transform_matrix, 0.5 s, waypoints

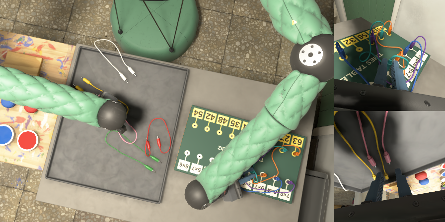R 645 -172 68, -27 -45 -85, 85 -52 1, 26. L 875 360 88, -28 86 -43, 95 31 0, 10. Base. Camera 801 86 1137, -13 0 -99, -1 100 0
right matrix: 0.447 0.853 -0.269 0.645 0.724 -0.521 -0.452 -0.172 -0.526 0.007 -0.851 0.068; gripper: 0.026
left matrix: -0.130 0.952 -0.277 0.875 0.406 0.306 0.861 0.360 0.905 0.000 -0.426 0.088; gripper: 0.010
base: 0.000 0.000 0.000

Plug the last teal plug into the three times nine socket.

right matrix: 0.447 0.853 -0.270 0.645 0.725 -0.522 -0.449 -0.172 -0.524 0.005 -0.852 0.068
left matrix: -0.130 0.954 -0.272 0.874 0.406 0.301 0.863 0.359 0.905 0.002 -0.426 0.076; gripper: 0.000
